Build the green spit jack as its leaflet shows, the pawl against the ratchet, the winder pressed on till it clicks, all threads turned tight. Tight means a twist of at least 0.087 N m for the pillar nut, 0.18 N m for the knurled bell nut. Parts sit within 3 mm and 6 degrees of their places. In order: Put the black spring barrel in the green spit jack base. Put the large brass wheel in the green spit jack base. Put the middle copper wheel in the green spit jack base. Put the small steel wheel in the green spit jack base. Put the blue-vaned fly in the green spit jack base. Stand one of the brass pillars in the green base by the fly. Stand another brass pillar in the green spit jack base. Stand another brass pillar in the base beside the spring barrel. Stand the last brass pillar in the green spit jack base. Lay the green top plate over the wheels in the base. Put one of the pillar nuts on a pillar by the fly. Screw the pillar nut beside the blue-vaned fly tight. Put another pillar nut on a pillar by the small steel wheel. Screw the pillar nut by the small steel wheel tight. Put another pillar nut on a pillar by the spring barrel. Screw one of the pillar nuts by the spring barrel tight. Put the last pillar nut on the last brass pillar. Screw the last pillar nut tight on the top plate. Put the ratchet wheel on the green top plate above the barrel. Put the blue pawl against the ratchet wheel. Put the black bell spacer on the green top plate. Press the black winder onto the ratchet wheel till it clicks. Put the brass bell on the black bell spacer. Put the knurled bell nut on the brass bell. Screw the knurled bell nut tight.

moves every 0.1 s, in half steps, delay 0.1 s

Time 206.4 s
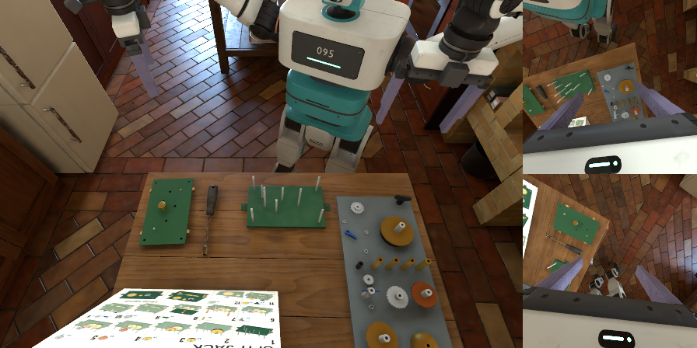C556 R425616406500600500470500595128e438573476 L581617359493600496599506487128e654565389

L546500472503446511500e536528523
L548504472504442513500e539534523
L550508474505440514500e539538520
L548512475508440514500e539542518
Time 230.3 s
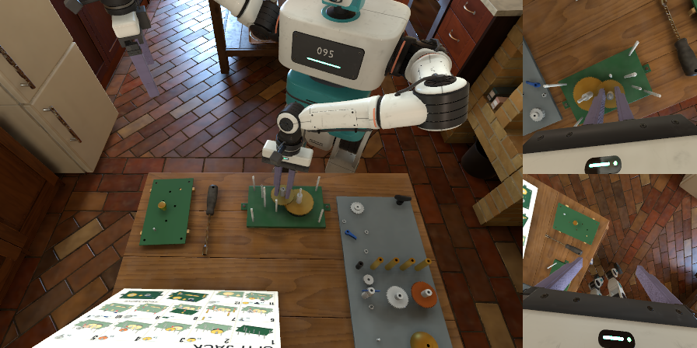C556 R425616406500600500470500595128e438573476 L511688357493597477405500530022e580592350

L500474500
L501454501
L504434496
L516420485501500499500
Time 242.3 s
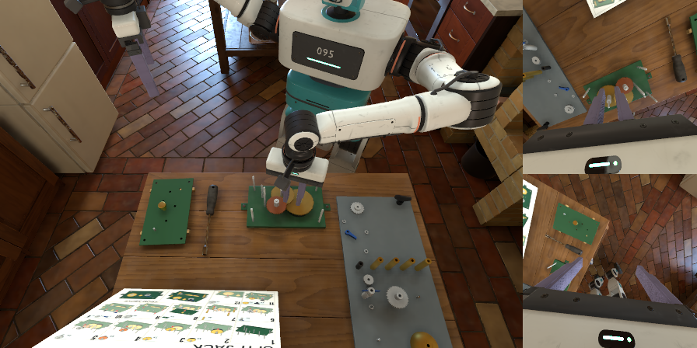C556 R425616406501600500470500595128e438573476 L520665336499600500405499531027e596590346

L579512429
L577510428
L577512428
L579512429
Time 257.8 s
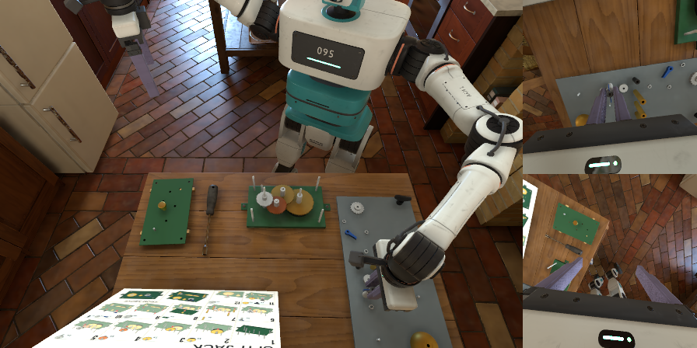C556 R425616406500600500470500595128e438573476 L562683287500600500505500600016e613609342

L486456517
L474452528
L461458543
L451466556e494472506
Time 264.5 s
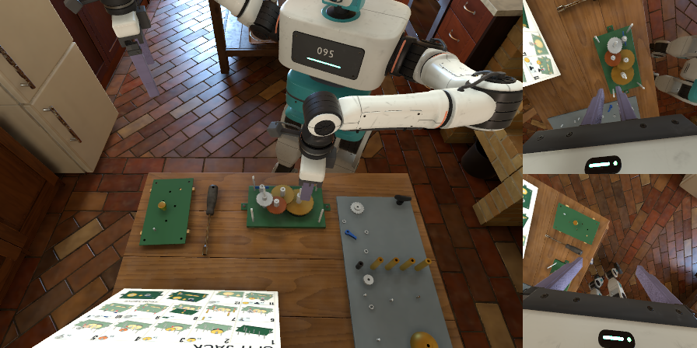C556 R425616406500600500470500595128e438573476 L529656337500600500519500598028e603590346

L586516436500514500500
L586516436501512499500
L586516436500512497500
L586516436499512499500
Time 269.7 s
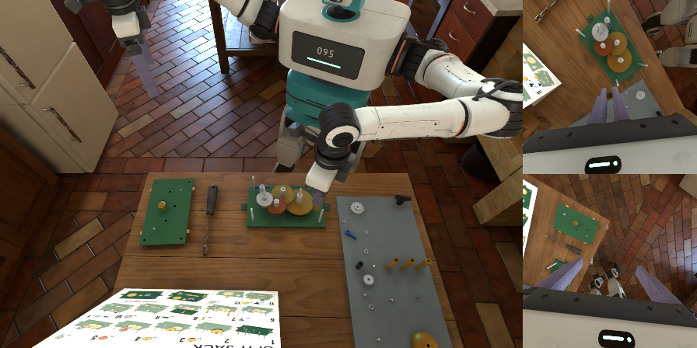C556 R425616406500600500470500595128e438573476 L527657339501600500550500586013e599591346

L418484562501506501500e423486519
L418486562500506500500e418488524
L418486562500506500500
L421486563500506503500
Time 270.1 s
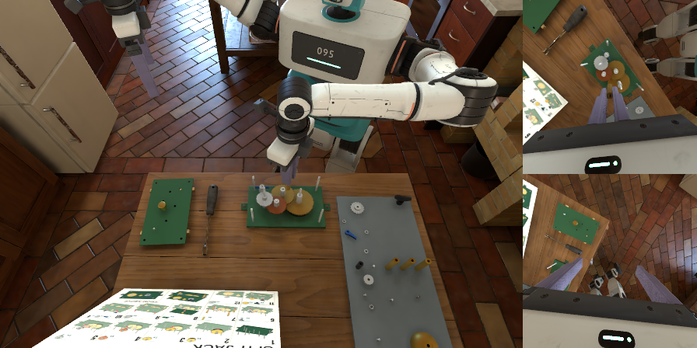C556 R425616406500600500470500595128e438573476 L509654353501600500554500584013e581588351

L426494558500506503500
L431504553
L444530543500504500500
L460552531
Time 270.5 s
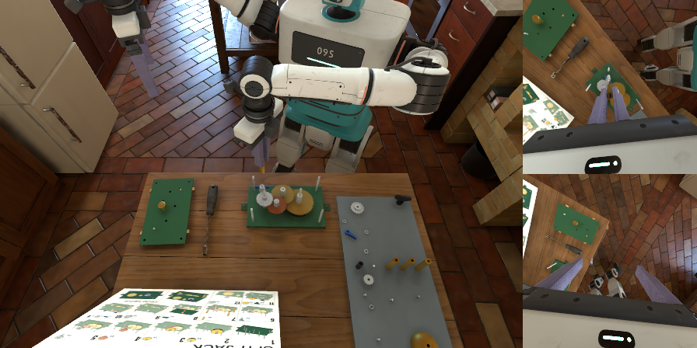C556 R425616406500600500470500595128e438573476 L493653366501600500557500582013e566590358

L479554515500502503500
L494544503
L500528500
L500512500
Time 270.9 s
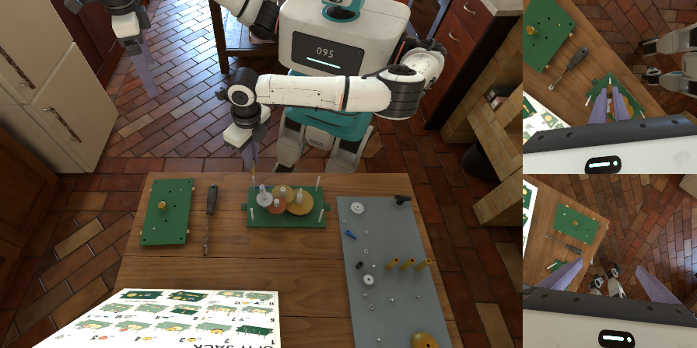C556 R425616406500600500470500595128e438573476 L489664369500600500559500581013e563594358

L500504500
hold
hold
hold
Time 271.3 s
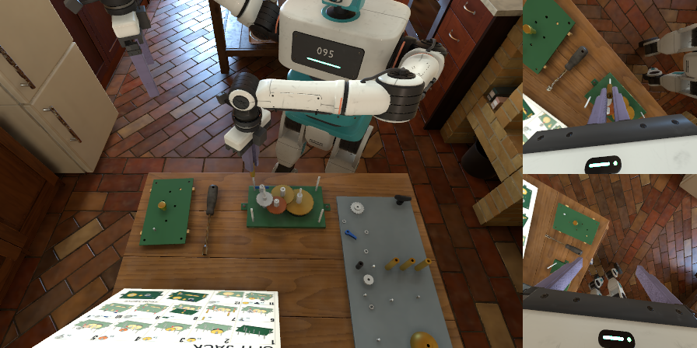C556 R425616406500600500470500595128e438573476 L489666369500600500559500581013e563595358

L500500500
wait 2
L500502500
L501504501
L501508501
L500510500
L500510500
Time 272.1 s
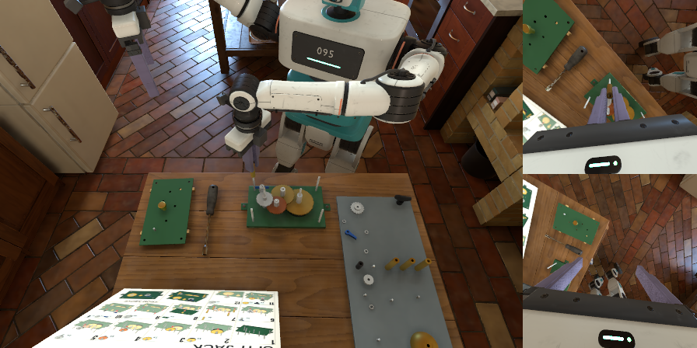C556 R425616406500600500470500595128e438573476 L489667369500600500559500581013e563595357

L500508500
L500506500
hold
hold
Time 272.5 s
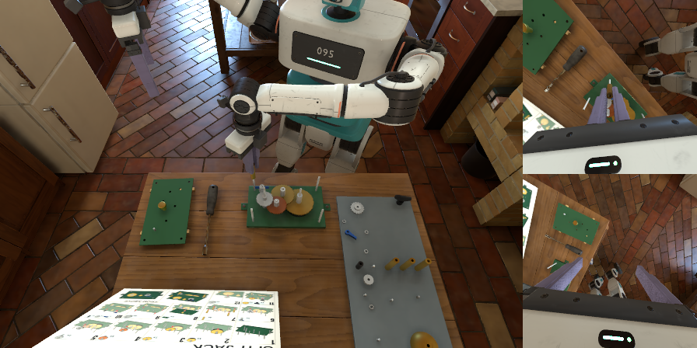C556 R425616406500600500470500595128e438573476 L489669369500600500559500581013e563596357

hold
L500512500
L500526500
L500548500
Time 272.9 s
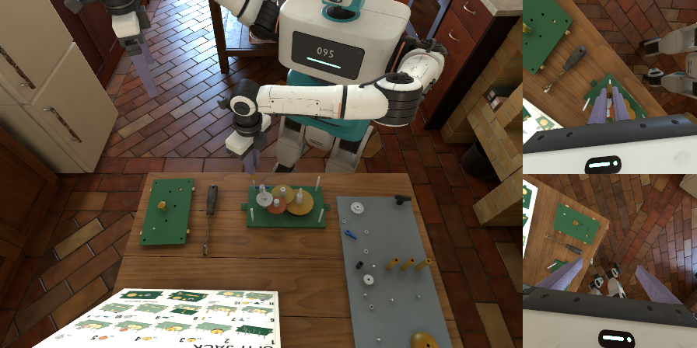C556 R426616406500600500470500595128e438573476 L489669369499600500558501581013e563596357

L500576500
R496504496500500500500 L501590499
L503560500e493522498
L501542501
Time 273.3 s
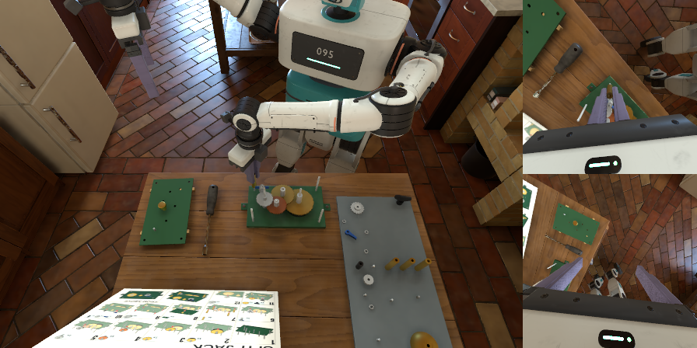C556 R425616406500600500470500595128e438573476 L489683369499600501559500581013e563602356

L500524500500500497510
L501512501500500497509
hold
L500500500
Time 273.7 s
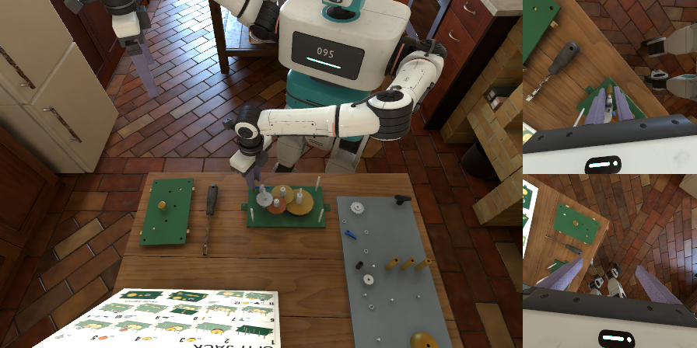C556 R425616406500600500470500595128e438573476 L489687369499600501558500581023e562604356

L499498499
L500488500499500499500
L500474500
L500452500
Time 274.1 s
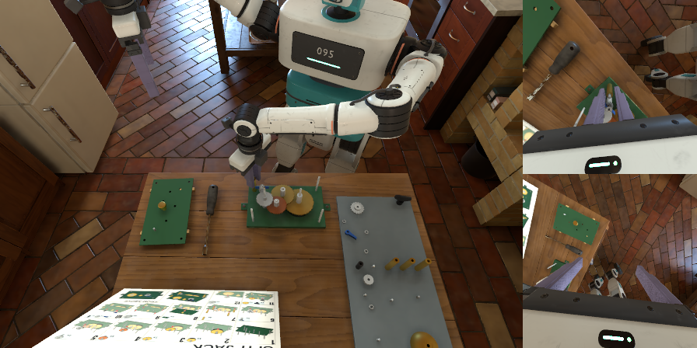C556 R425616406500600500470500595128e438573476 L489685369500600500559500581022e562603356

L503430497
L516416487
L531414478
L553434463
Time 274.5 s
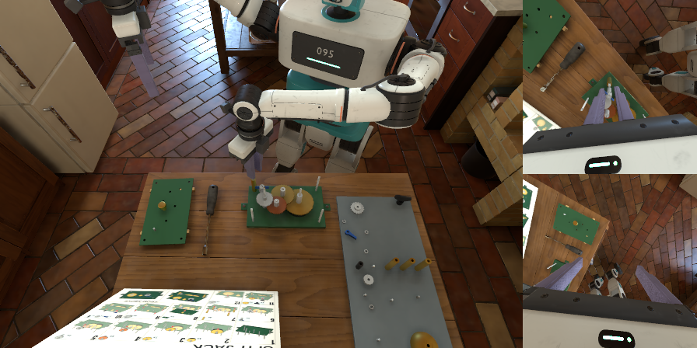C556 R425616406500600500470500595128e438573476 L492667366500600500558500581022e567595355

L570458451500500500506
L581480443
L586494442
L587500440
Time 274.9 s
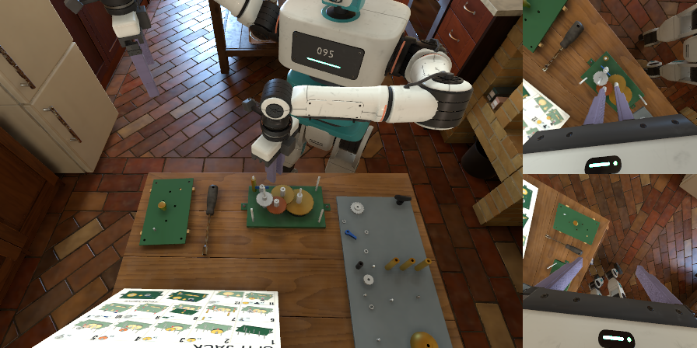C556 R425616406500600500470500595128e438573476 L510662354499600499559501581027e585592348

L586502439e582500481
L586502439
L587502440
L587502440
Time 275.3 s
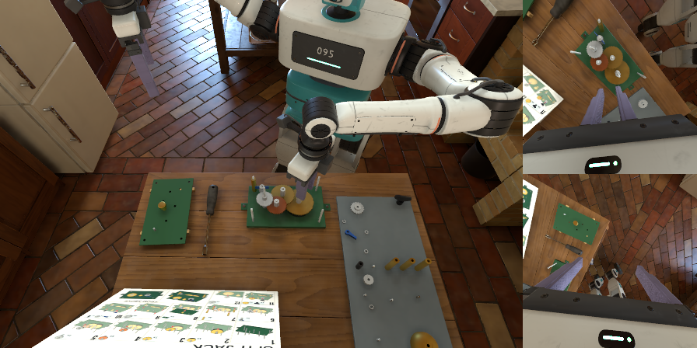C556 R425616406500600500470500595128e438573476 L529662341499600500559501581028e605593345

L587502440
L587502440
L586502439e566510508
L586502439e561508511
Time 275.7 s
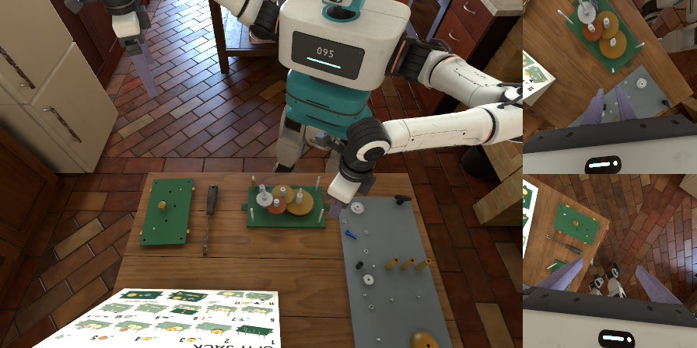C556 R425616406500600500470500595128e438573476 L548662328499600500559501581028e622596346

L587500440e559512512
L587500440e555514514
L586502439e546512513
L580508445
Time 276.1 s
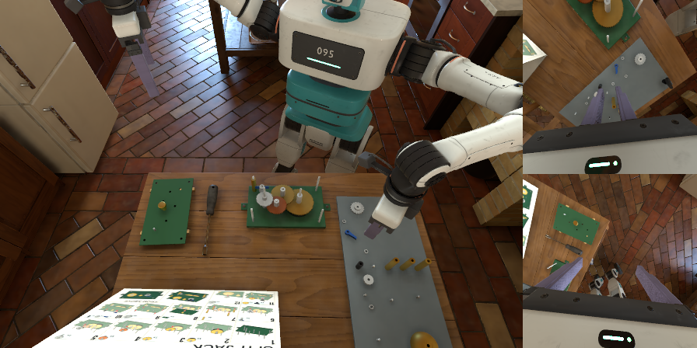C556 R425616406500600500470500595128e438573476 L565662316499600500559501581028e632599348

L571516450
L556538460
L540558472
L521558485
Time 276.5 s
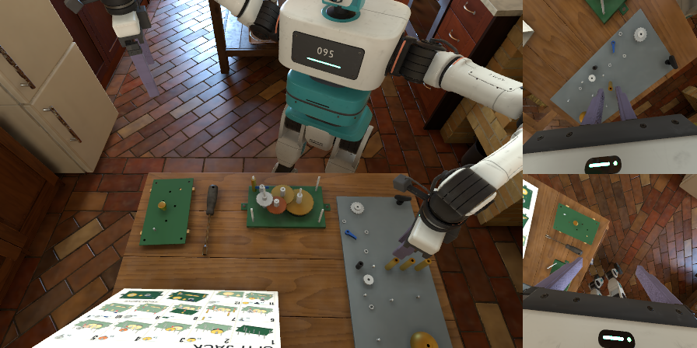C556 R425616406500600500470500595128e438573476 L580671306500600500559500581028e641604351

L506546494
L500528500
L500514500
L500504500500500500500
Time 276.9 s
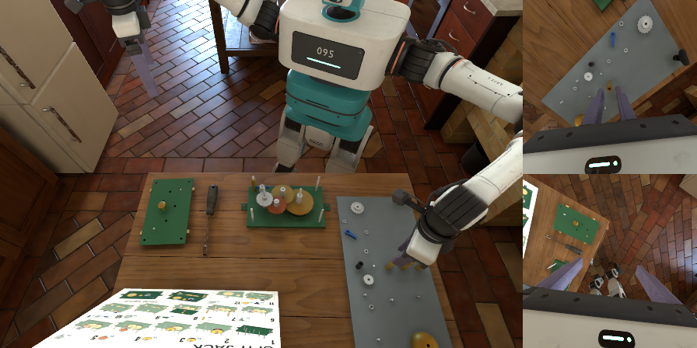C556 R425616406500600500470500595128e438573476 L581678305500600500559500581028e641607350

hold
hold
L500500500
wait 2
L499510499
L499522499
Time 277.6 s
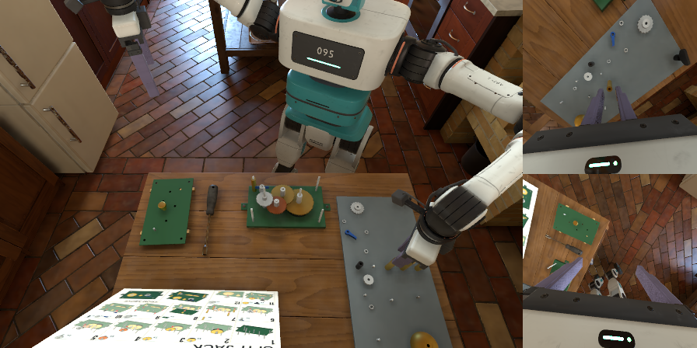C556 R425616406500600500470500595128e438573476 L581679305500600500559500581028e641607350

L500534500
L499542501
L500536500
L500526500
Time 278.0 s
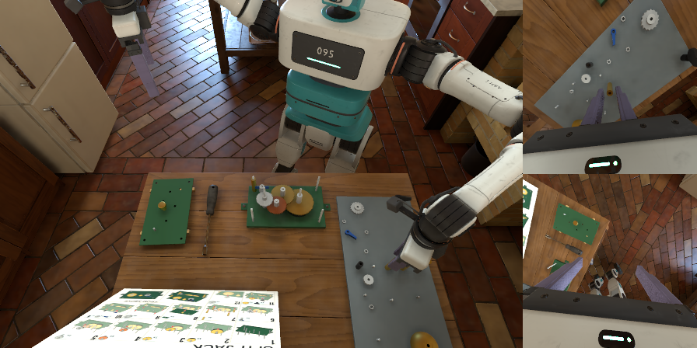C556 R425616406500600500470500595128e438573476 L581686305500600500559500581028e641610350

L500514500
hold
hold
L500500500500500500472
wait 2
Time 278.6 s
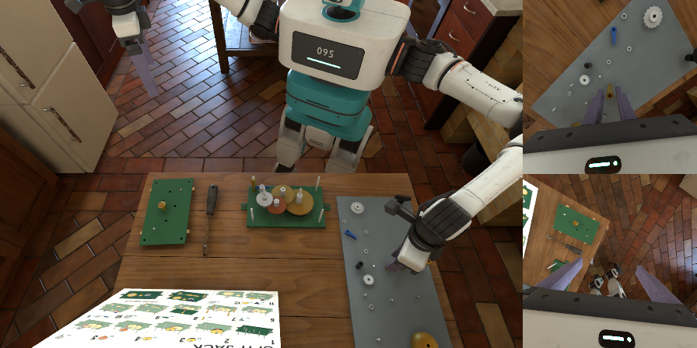C556 R425616406500600500470500595128e438573476 L581688305500600500559500581028e641610350

hold
hold
hold
L500498500
L500490500
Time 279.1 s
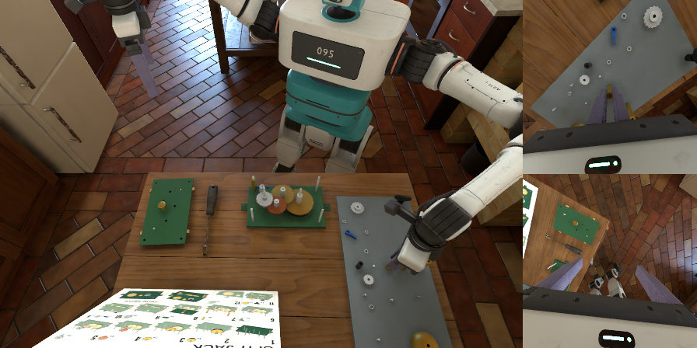C556 R425616406500600500470500595128e438573476 L581688305500600500559500581013e641610350

L499480499
L496468501
L490458504e494480500
L474460511e485476496
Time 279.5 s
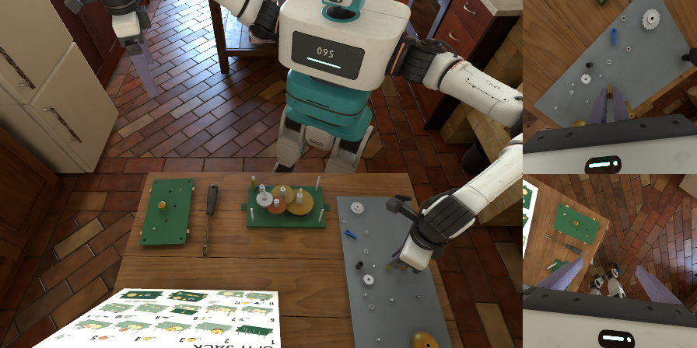C556 R425616406500600500470500595128e438573476 L581683305500600500559500581013e640608350

L456466518
L433474526
L417480533
L408482537
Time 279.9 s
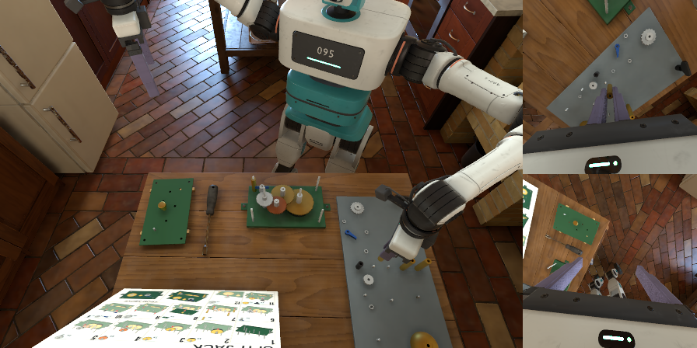C556 R425616406500600500470500595128e438573476 L569676309500600500559500581013e632604347

L402480540
L399480540e422480486
L399480540e422478492
L399480540
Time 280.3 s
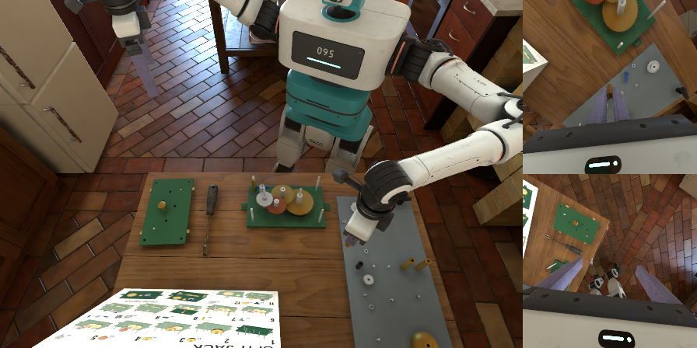C556 R425616406500600500470500595128e438573476 L547672318501600500559500581013e615600343

L399480540
L399480540
L400480538
L402480540
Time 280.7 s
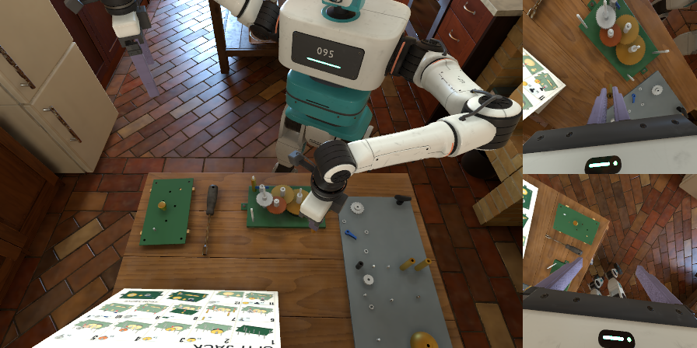C556 R425616406500600500470500595128e438573476 L524668327501600500559499581013e595598344

L399480540
L399480540
L402480540
L413484534
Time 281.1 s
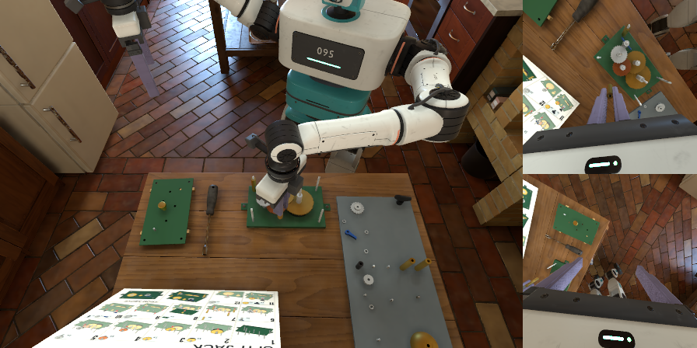C556 R425616406500600500470500595128e438573476 L502663336501600500558499581013e573597351

L429490527
L453504518
L474520508
L490522501
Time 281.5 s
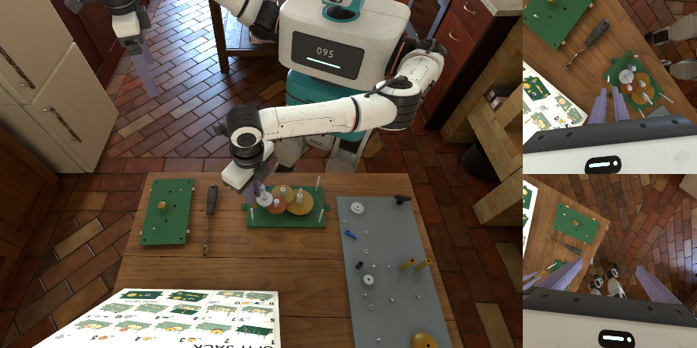C556 R425616406500600500470500595128e438573476 L489663341500600500559500581013e562600357

L497512500
L500504500
hold
hold
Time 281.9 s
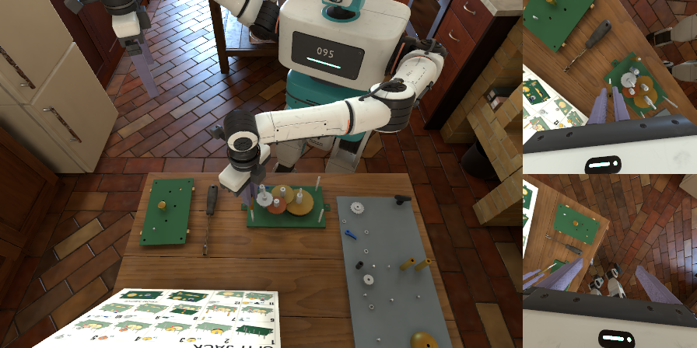C556 R425616406500600500470500595128e438573476 L488665341500600500559500581013e561600357

hold
L500500500
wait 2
L500502500
L500506500
L500508500
L500510500
